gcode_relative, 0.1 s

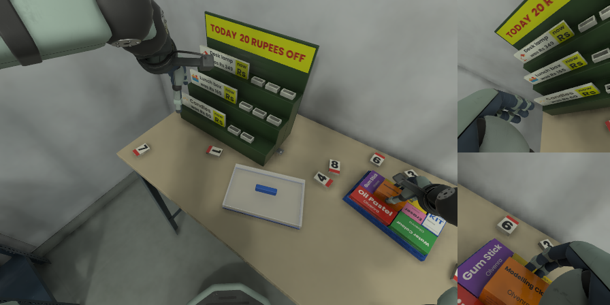R 373 -460 56, 24 16 -96, 60 -80 1, 45, tips 13 9 104, 21 66 106, 5 66 105, -8 35 49. L 525 88 279, 0 0 -100, -100 0 0, 81, tips 13 10 103, 18 -89 104, 3 -89 105, -11 -90 102. Base. Camera 129 -4 568, 62 -2 -79, -4 -100 0

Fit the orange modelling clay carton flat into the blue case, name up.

T1 G91 G1 X-0.6 Y-0.3 Z-3.2 A0.4 B-0.6 C0.1 S29.8
